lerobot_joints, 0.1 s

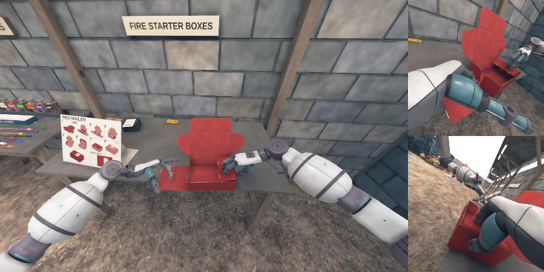R joints 65 45 -53 92 116 -62 -74, 651 -96 861, -3 42 -91, -8 90 42, 50, tips 21 24 154, 30 94 155, 6 96 153. L joints 24 47 -9 107 91 -55 5, 587 231 851, -20 -72 -67, -95 30 -4, 119, tips 93 36 122, 32 -68 147, 6 -190 126. Torso joints 481. Base. Camera 198 8 1457, 78 7 -62, 10 -100 0
{"right_j1.pos": 64.8, "right_j2.pos": 44.8, "right_j3.pos": -53.5, "right_j4.pos": 91.8, "right_j5.pos": 116.4, "right_j6.pos": -62.2, "right_j7.pos": -74.4, "right_grip.pos": 42, "right_thumb_x.pos": 21.0, "right_thumb_y.pos": 23.8, "right_thumb_z.pos": 153.6, "right_index_x.pos": 29.8, "right_index_y.pos": 93.6, "right_index_z.pos": 154.7, "right_middle_x.pos": 6.2, "right_middle_y.pos": 95.6, "right_middle_z.pos": 153.2, "left_j1.pos": 23.7, "left_j2.pos": 46.7, "left_j3.pos": -9.2, "left_j4.pos": 107.4, "left_j5.pos": 91.4, "left_j6.pos": -54.7, "left_j7.pos": 5.0, "left_grip.pos": 100, "left_thumb_x.pos": 93.0, "left_thumb_y.pos": 36.4, "left_thumb_z.pos": 122.1, "left_index_x.pos": 32.3, "left_index_y.pos": -67.9, "left_index_z.pos": 147.3, "left_middle_x.pos": 6.2, "left_middle_y.pos": -189.9, "left_middle_z.pos": 125.9, "t1.pos": 481.4, "forward.pos": 0.0, "left.pos": 0.0, "turn_left.pos": 0.0}

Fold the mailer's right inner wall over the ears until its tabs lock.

{"right_j1.pos": 65.1, "right_j2.pos": 44.4, "right_j3.pos": -54.4, "right_j4.pos": 91.2, "right_j5.pos": 115.2, "right_j6.pos": -62.3, "right_j7.pos": -73.6, "right_grip.pos": 40, "right_thumb_x.pos": 21.0, "right_thumb_y.pos": 25.6, "right_thumb_z.pos": 153.5, "right_index_x.pos": 29.8, "right_index_y.pos": 92.5, "right_index_z.pos": 154.6, "right_middle_x.pos": 6.1, "right_middle_y.pos": 92.6, "right_middle_z.pos": 154.2, "left_j1.pos": 20.9, "left_j2.pos": 41.3, "left_j3.pos": -7.6, "left_j4.pos": 106.5, "left_j5.pos": 91.4, "left_j6.pos": -47.9, "left_j7.pos": 8.6, "left_grip.pos": 100, "left_thumb_x.pos": 73.5, "left_thumb_y.pos": 39.4, "left_thumb_z.pos": 131.6, "left_index_x.pos": 30.2, "left_index_y.pos": -54.8, "left_index_z.pos": 140.2, "left_middle_x.pos": 6.1, "left_middle_y.pos": -189.9, "left_middle_z.pos": 125.9, "t1.pos": 480.8, "forward.pos": 0.0, "left.pos": 0.0, "turn_left.pos": 0.0}
